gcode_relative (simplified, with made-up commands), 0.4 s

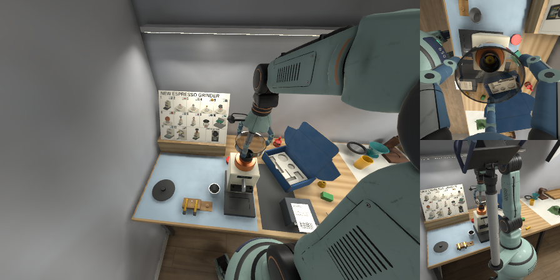R 357 -76 1151, 1 0 -100, 66 -75 1, 113, tips 0 -65 147, 59 29 147, -54 34 147. Base. Camera 47 187 1557, 66 -20 -72, -29 -96 0

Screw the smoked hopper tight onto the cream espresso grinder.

G91 G1 X-0.3 Y0.0 Z0.0 A-0.1 B0.3 C1.3 S98.6
M100 (thumb) 0.0 0.1 -0.9
M100 (index) -1.7 2.4 -1.1
M100 (middle) -1.9 -3.2 -0.9
